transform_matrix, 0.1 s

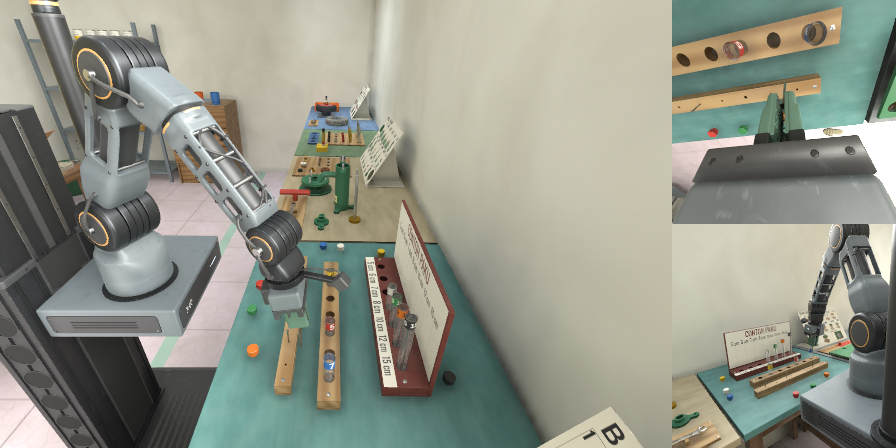R 443 -155 924, 17 0 -99, -2 -100 0, 6. Base. Camera 496 -596 1388, 3 87 -50, 100 -2 2
matrix: 0.985 -0.015 0.171 0.443 -0.015 -1.000 0.000 -0.155 0.171 -0.003 -0.985 0.924; gripper: 0.006
base: 0.000 0.000 0.000

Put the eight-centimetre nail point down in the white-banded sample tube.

matrix: 0.985 -0.015 0.172 0.486 -0.015 -1.000 0.002 -0.128 0.172 -0.004 -0.985 0.938; gripper: 0.004
